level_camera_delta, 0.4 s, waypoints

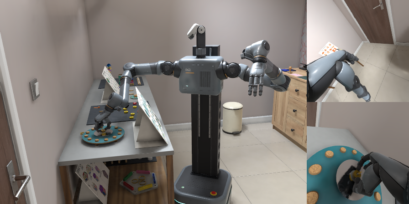R -361 695 1632, -1 100 1, -91 -1 -42, 11, tips 16 27 107, 26 64 109, 6 45 63, -13 42 57. L 482 386 1339, 0 100 0, 40 0 92, 96, tips 17 13 122, 29 -106 123, 6 -107 125, -18 -107 121. Base. Camera 736, -2 30 95, 100 5 0

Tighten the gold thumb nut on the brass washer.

R501501500500542500501t500498500i500502500m500500500r500499501 L499500499500500500500 B500500500
